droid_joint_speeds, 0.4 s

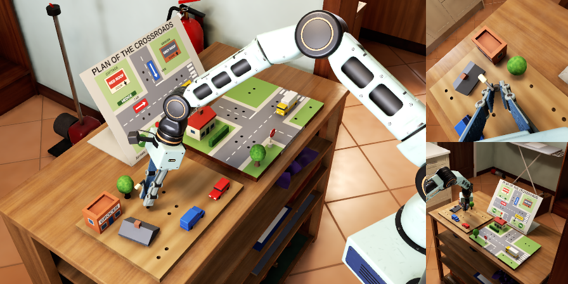R joints -11 59 35 81 -19 34 -43, 528 426 60, 3 39 -92, 100 -7 0, 16. Torso joints 435. Camera -303 675 985, 66 -35 -66, -48 -88 -2

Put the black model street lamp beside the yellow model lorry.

[0.07, -0.16, -0.03, 0.16, 0.05, -0.06, 0.12, 1.00, 0.000]
